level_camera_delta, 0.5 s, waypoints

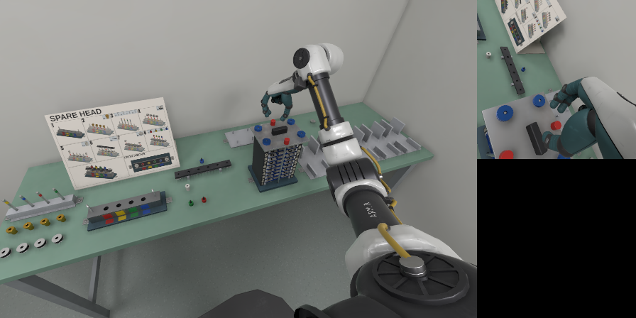R 124 413 611, 0 100 0, -84 0 55, 38, tips 15 20 124, 24 73 125, 6 74 125, -10 40 66, -21 39 59. Base. Head -28 45. Camera 713, 0 71 70, 100 0 0

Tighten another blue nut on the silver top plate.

R590524481499461500499t500500500i501501500m500500500r500500500l500500500 B500500500
